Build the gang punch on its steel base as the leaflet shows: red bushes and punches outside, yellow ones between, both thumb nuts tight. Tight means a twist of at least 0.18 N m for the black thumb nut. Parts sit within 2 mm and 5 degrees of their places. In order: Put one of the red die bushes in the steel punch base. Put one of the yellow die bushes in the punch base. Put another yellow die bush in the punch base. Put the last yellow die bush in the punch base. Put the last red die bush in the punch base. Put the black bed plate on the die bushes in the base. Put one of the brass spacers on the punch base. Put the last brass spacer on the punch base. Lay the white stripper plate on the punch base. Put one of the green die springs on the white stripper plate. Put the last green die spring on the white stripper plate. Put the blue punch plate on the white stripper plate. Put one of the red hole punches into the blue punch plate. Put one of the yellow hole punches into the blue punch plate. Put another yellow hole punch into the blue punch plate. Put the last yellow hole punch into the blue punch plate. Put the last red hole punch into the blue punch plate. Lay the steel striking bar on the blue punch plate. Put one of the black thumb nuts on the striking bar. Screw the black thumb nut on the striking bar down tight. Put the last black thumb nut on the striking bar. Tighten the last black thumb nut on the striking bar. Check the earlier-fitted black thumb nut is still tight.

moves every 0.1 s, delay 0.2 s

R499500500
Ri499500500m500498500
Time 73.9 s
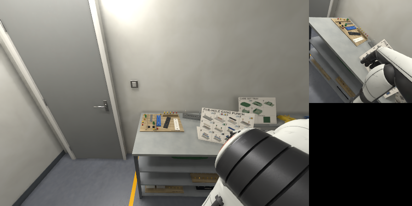C527 R619622343500600500473500596136t521485675i530648677m506649678r482650673l460647646e539538273

Ri497500500m500473498r500485502l500497502
Ri494500500m501437479r501441491l502469509
Ri493500499m502425446r502418458l509424494
Rm503449441r503434425l510416453
Rm502481461r502473443l505453435
Rr501495475l502490452
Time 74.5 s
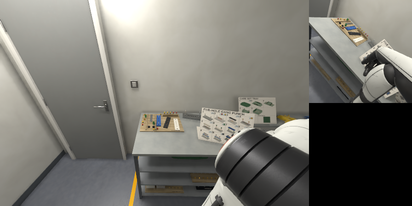C527 R618622343500600500473500596108t521484675i524647677m507581650r483584657l464603654e539538273

Rm500499492l500501485
Rm500500493r501500497l501500497
Rr501500497l501500497 B503498500
Rr500500497l501500497 B511491500
Rr500500497l500500498 B522482500
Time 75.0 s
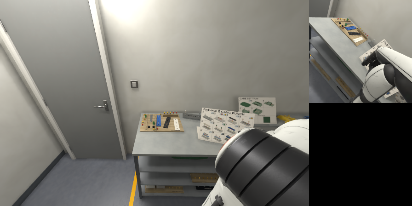C527 R618622343500600500473500596097t521484675i522643678m509562607r486556600l470555588e539538273

B532475500
Rr500501498 B540469501
Rr500501498 B545465501
B548463500
B547464500
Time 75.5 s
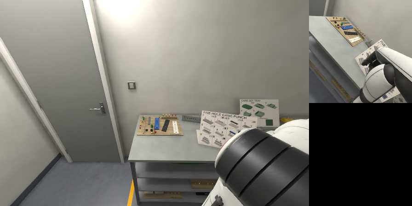C527 R619622343500600500473500596097t521484675i522643678m509562605r486556595l470555585e539538273

R499499500 B543466501
B538470501
B530477500
B520485500
B509493500
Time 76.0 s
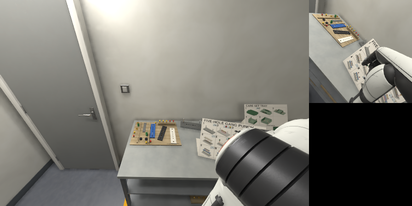C528 R618622343500600500473500596097t521484675i522643678m509562605r486557594l470555585e539538272

hold
hold
hold
hold
hold
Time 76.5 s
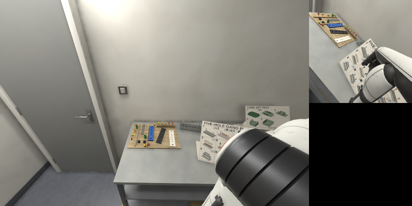C527 R618622343500600500473500596097t521484675i522643678m509562605r486557594l470555585e539538273

hold
R499495501t500504501i500497500
R498489505500501500500t500510501i500492500
R496485515500504500500t500514501i500492499
R494484527500507500500t500513500i500494498
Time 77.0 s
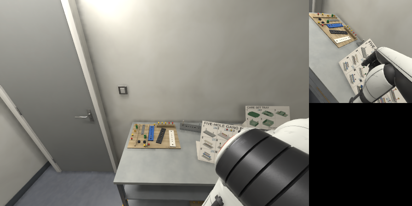C527 R618621344500600500473500596091t522487676i522638679m509562605r486557594l470555585e539538273

R491485538500509500500t500512500i500492499
R489486546500511499500t500512500i500488500
R489489548501511499500t500512500i500486500
R489490549502512499500t500511500i500487500
R489492549502512499500t500511500i500487500
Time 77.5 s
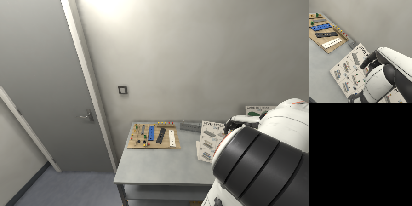C527 R615613362499600498489502599061t522509677i522622678m509562605r486557594l470555585e538538274

R489492549502512499500t500510500i500488500
R489493550502512499500t500510500i500488500
R489495550502512499500t500509500i500496500
R489498548502512499500t500509500i500496500
R490503544502511499500t500502500i500496500l500501499
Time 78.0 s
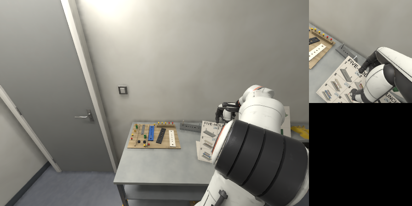C527 R609609390499600498512502599034t522526677i522602678m509562605r486557594l470555585e541539280

R493511530502507499500t501511498i501484497m500500497r500501496l500501497
R496517514502503499500t500501500i499500500m500500501r499500500l501500500
R498512503t500511498i500492498m500500499r500500499l501500499
Rt499497501i499506502m500500502r500500502l500500502
R500499498501500499500i499505501l500500501
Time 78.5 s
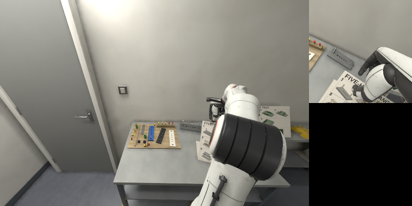C528 R606615406499600499525501597021t522536676i522595677m509561604r486557593l470555584e544541289

hold
R499501499
R499506500
R500511500
R500515499
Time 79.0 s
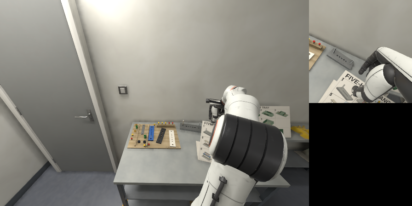C527 R606615406500600500525500597025t521534677i521599678m509561605r486557594l470555585e543541288

R500516499
R500514499
R500510499
R499505499
R499501499
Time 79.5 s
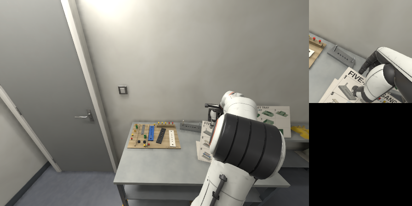C527 R606623406500600500525500597025t521534677i521599678m509561605r486557594l470555585e544542289

hold
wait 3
R499498499
hold
hold
hold
